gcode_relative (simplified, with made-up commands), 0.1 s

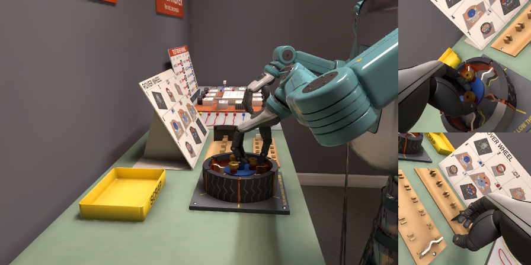R 381 -374 108, 0 0 -100, 94 34 0, 24, tips 15 27 124, 24 66 125, 6 66 125. L 403 52 79, -1 0 -100, -99 11 1, 24, tips 14 -27 125, 24 -66 125, 6 -66 126. Base. Camera 421 888 387, 13 -95 -27, -99 -13 -2

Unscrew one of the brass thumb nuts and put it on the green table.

T2 G91 G1 X0.0 Y0.0 Z0.0 A0.2 B-0.1 C-11.7 S28.7
